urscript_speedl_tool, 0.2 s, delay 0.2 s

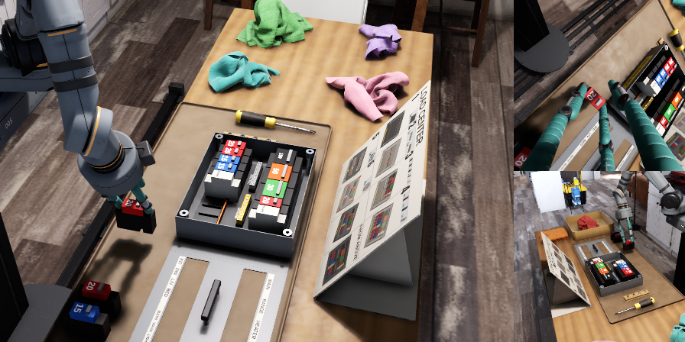R -211 880 946, 10 89 45, 19 -46 87, 51. Base. Camera 1837, 2 65 76, 100 -3 0

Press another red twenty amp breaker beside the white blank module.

speedl(in_tool([-0.166, 0.151, -0.009, 0.00, 0.00, 0.00]), a=5)
rq_move(231)
set_base([0.000, 0.000, 0.00])
